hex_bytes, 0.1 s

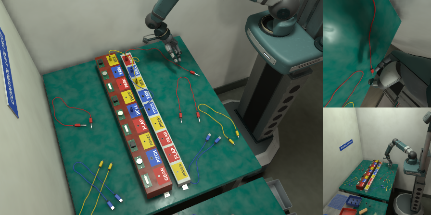R 82 1140 1046, 40 58 -71, 44 56 71, 17, tips 15 24 125, 15 69 125, 6 43 74. Base. Camera 1226, 0 83 55, 100 0 0

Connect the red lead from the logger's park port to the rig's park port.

7E484B8378237F78F9D23800800800800800800800800800800800800
